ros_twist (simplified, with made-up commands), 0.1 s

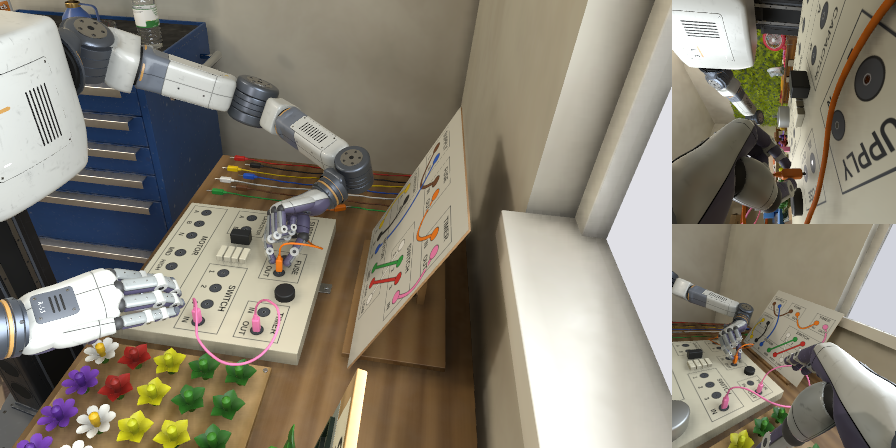R 464 -207 187, 4 56 -83, 67 60 44, 96, tips 15 -12 123, 21 106 124, 4 106 125, -13 107 122, -28 104 102. L 529 90 58, 11 -78 -62, 91 33 -26, 4, tips 13 -33 124, 16 -60 125, 6 -45 63, -10 -43 56, -22 -42 51. Base. Camera 850 -546 661, -26 76 -60, 94 34 2

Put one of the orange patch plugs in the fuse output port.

right_twist: {linear: {x: 0.000, y: 0.000, z: 0.000}, angular: {x: 0.00, y: 0.00, z: 0.00}}
right_gripper: {position: 0.096}
right_thumb: {thumb_x: 0.000, thumb_y: 0.000, thumb_z: 0.000}
right_index: {index_x: 0.000, index_y: 0.000, index_z: 0.000}
right_middle: {middle_x: 0.000, middle_y: 0.000, middle_z: 0.000}
right_ring: {ring_x: 0.000, ring_y: 0.000, ring_z: 0.000}
right_little: {little_x: 0.000, little_y: 0.000, little_z: 0.000}
left_twist: {linear: {x: 0.002, y: -0.015, z: 0.050}, angular: {x: 0.29, y: -0.21, z: -0.04}}
left_gripper: {position: 0.004}
left_thumb: {thumb_x: 0.019, thumb_y: -0.015, thumb_z: 0.011}
left_index: {index_x: -0.008, index_y: 0.012, index_z: 0.010}
left_middle: {middle_x: 0.000, middle_y: 0.010, middle_z: 0.119}
left_ring: {ring_x: 0.004, ring_y: 0.035, ring_z: 0.106}
left_little: {little_x: 0.004, little_y: 0.023, little_z: 0.089}
cmd_vel: {linear: {x: 0.000, y: 0.000}, angular: {z: 0.00}}
